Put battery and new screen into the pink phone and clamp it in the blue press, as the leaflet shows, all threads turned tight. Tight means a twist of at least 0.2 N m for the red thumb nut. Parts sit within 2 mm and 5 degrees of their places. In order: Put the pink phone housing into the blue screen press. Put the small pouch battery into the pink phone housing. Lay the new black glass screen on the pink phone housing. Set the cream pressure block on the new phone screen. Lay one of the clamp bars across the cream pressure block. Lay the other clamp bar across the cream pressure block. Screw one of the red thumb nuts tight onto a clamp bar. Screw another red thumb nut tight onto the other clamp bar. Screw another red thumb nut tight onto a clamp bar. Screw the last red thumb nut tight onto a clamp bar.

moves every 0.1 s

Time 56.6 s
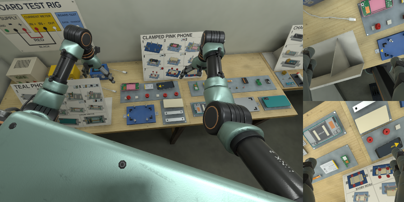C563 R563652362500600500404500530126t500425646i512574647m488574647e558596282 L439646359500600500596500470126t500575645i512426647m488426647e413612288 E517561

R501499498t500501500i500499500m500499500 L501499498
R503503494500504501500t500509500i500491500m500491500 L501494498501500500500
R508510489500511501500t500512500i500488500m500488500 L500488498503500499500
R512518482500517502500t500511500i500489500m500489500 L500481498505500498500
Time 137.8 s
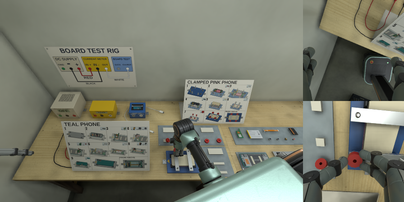C551 R540696326500600500510500400019t500482645i512518646m488517646e568635251 L375634290494598516594500534126t500575645i512426647m488426647e386605207 E480549

R502499499500547500500
R502499499500558500500
R501499499500558500500t500510497i500493498m500492498
R501499499500559500500t500511496i500492498m500491497
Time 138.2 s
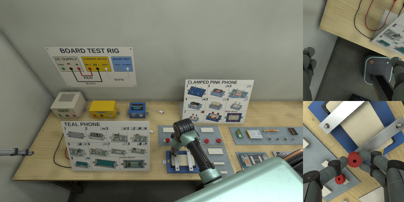C551 R540696326500600500435500424018t500482645i512518646m488517646e568635251 L375634290494598516594500534126t500575645i512426647m488426647e386605207 E480549

R501499499500559500500t500512495i500491497
R501499499500560500500t500510496i500493498m500492497
R501500499500560500500t500512495i500492497m500491497
R501499499500559500500
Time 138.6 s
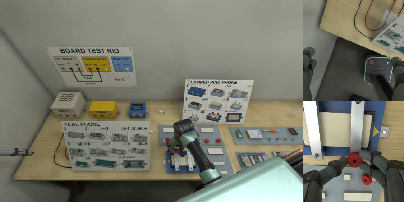C551 R540696326500600500400500501018t500482645i512517646m488517646e568635251 L375634290494598516594500534126t500575645i512426647m488426647e386605207 E480549

R501499499500559500500
R500500499500558500500
R500499499500559500500t500510497i500493498m500492498
R500499499500560500500t500512496i500492498m500491497
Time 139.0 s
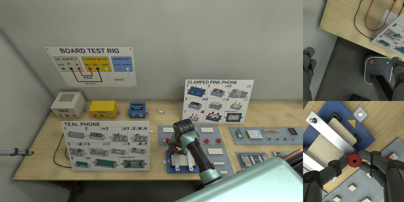C551 R540696325500600500434500575018t500482645i512517646m488517646e568635251 L375634290494598516594500534126t500575645i512426647m488426647e386605207 E480549

R500499499500560500500
R500500499500560500500t500512495
R500500500500559500500i500492497
R500500500500559500500
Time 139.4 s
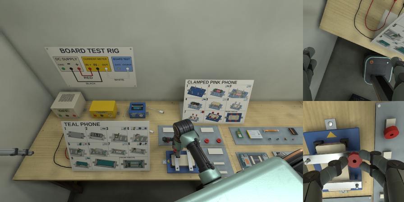C551 R540696325500600500513500599018t500482645i512517646m488517646e568635251 L375634290494598516594500534126t500575645i512426647m488426647e386605207 E480549

R500499500500559500500
R500499500500559500500
R500500500500559500500
R500500500500559500500
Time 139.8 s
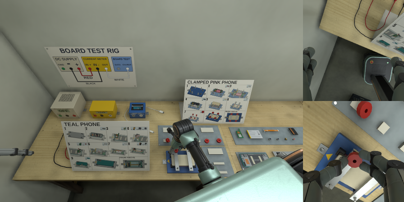C551 R539696325500600500583500556018t500482645i512517646m488517646e568635251 L375634290494598516594500534126t500575645i512426647m488426647e386605207 E480549

R501499500500560500500
R501499500500559500500
R501500500500559500500
R501500500500560500500t500511496
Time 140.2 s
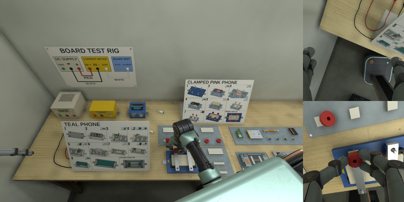C551 R539696326500600500597500475018t500483645i512517646m488517646e568635251 L375634290494598516594500534126t500575645i512426647m488426647e386605207 E480549

R501499500500560500500
R501499500500560500500t500509497i500494498m500493498
R501499500500542500500t500504499i500497499m500497499
R501499500500520500500t500499500i500501500m500501500
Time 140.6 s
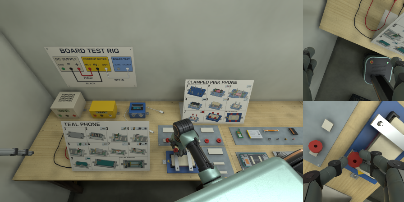C551 R540696326500600500558500419019t500482645i512518646m488518646e568635251 L375634290494598516594500534126t500575645i512426647m488426647e386605207 E480549

Rt500498500i500502500m500502500
hold
hold
R501500499500499500500
R501500499500483500500
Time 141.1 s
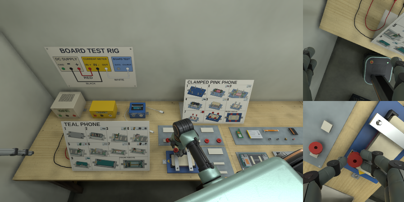C551 R540696326500600500559500419023t500480645i512520646m488520646e568635251 L375634290494598516594500534126t500575645i512426647m488426647e386605207 E480549

R500500499500460500500
R500499499500445500500
R500499499500441500500
R501499498500440501500
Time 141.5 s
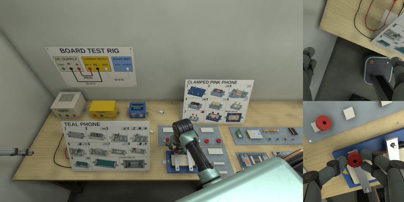C551 R539696326500600500599500483023t500480645i512520646m488520646e567635251 L375634290494598516594500534126t500575645i512426647m488426647e386605207 E480549

R501499498500441501500
R502499499501441500500
R501500499501441500500
R501500498500441500500
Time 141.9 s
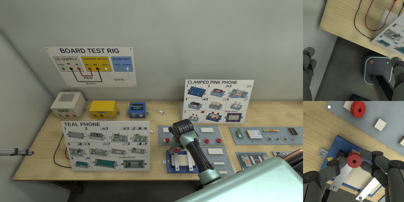C551 R539696325500600501578500562023t500480645i512520646m488520646e568635251 L375634290494598516594500534126t500575645i512426647m488426647e386605207 E480549

R502500498500442500500
R502499499500440500500
R502499499500441500500
R502499499500441500500
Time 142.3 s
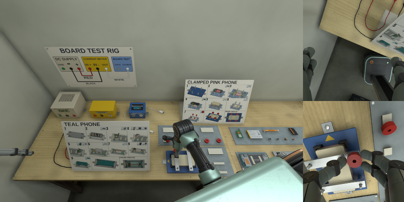C551 R540696325500600500504500600023t500480645i512520646m488520646e568635251 L375634290494598516594500534126t500575645i512426647m488426647e386605207 E480549

R502500499500441500500
R502500500500441500500
R502500500500442500500
R502499500500441500500
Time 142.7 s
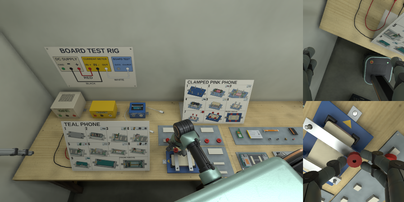C551 R540696325500600500428500570023t500480645i512520646m488520646e568635251 L375634290494598516594500534126t500575645i512426647m488426647e386605207 E480549

R502499500500441500500
R501499500500440500500
R501499501500441501500t500499500
R500500500500441500500
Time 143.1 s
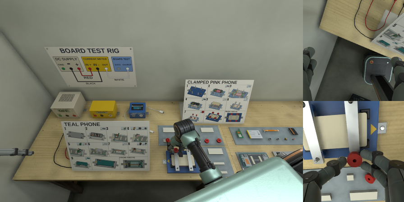C551 R541696326500600500400500492023t500479645i512520646m488520646e569635251 L375634290494598516594500534126t500575645i512426647m488426647e386605207 E480549

R500500500500442500500
R500499500500440500500
R501499501500441500500i500501500m500501500
R500499500500440500500
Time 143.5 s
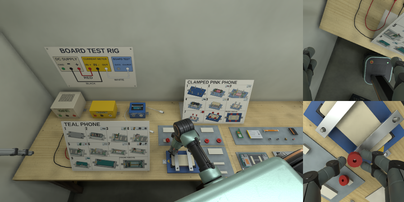C551 R540696326500600500440500420024t500479645i512520646m488520646e569635251 L375634290494598516594500534126t500575645i512426647m488426647e386605207 E480549

R500499500500441500500
R500499500500440501500t500499500
R500500500500451501500t500505500i500495500m500495500
R500500499501474500500t500505500
